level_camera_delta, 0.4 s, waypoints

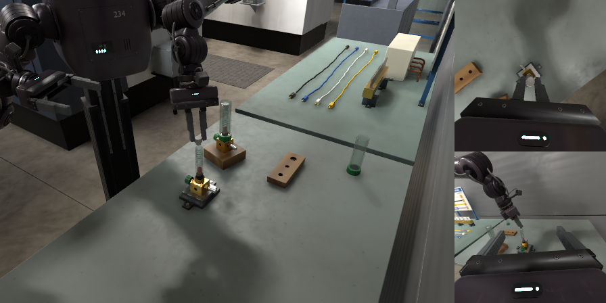R -329 327 699, 97 9 -23, -23 5 -97, 110. L -64 432 710, 9 95 -31, -96 0 -28, 19. Base. Camera 628, 1 56 83, 100 -2 0

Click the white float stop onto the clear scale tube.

R500500500500500500500 L500513502500500500481 B500500500
